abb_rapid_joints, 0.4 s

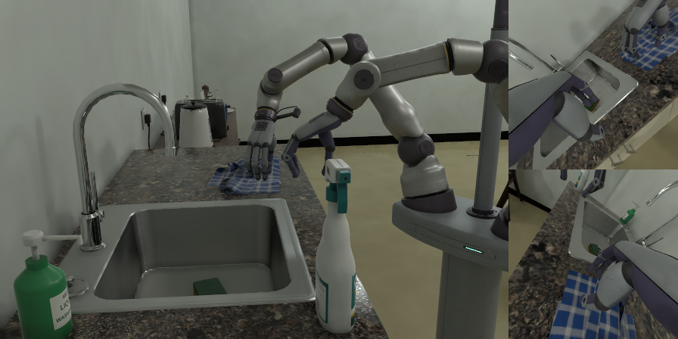R joints 16 17 92 19 44 -68, 494 -373 963, 3 3 -100, 80 60 4, 52, tips 17 17 137, 26 86 138, 5 86 138, -15 86 134. L joints -41 41 76 -18 40 4, 546 -118 1036, 0 0 -100, -72 69 0, 52, tips 17 -17 137, 26 -85 138, 5 -86 138, -15 -86 134. Camera 1336 766 1387, -55 -78 -28, -81 58 -3
T_ROB_R: MoveAbsJ [15.6,16.8,92.1,18.8,44.3,-68.1], vmax, fine, tool0;
T_ROB_R: g_MoveTo 52.3;
T_ROB_R: Set_thumb [16.6,17.1,137.2];
T_ROB_R: Set_index [25.6,85.8,138.4];
T_ROB_R: Set_middle [5.5,85.9,138.1];
T_ROB_R: Set_ring [-14.9,85.9,134.0];
T_ROB_L: MoveAbsJ [-41.2,41.5,75.6,-17.8,40.1,4.4], vmax, fine, tool0;
T_ROB_L: g_MoveTo 51.9;
T_ROB_L: Set_thumb [16.6,-17.3,136.8];
T_ROB_L: Set_index [25.6,-85.5,138.1];
T_ROB_L: Set_middle [5.5,-85.9,137.8];
T_ROB_L: Set_ring [-15.0,-86.4,134.0];

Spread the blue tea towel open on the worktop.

T_ROB_R: MoveAbsJ [16.0,17.3,93.0,19.2,43.2,-68.8], vmax, fine, tool0;
T_ROB_R: g_MoveTo 52.1;
T_ROB_R: Set_thumb [16.6,16.8,137.1];
T_ROB_R: Set_index [25.5,85.7,138.4];
T_ROB_R: Set_middle [5.5,86.4,138.7];
T_ROB_R: Set_ring [-15.0,85.2,134.1];
T_ROB_L: g_MoveTo 52.2;
T_ROB_L: Set_thumb [16.8,-16.9,137.0];
T_ROB_L: Set_index [25.5,-85.1,138.2];
T_ROB_L: Set_middle [5.5,-85.4,137.9];
T_ROB_L: Set_ring [-15.4,-85.8,133.9];
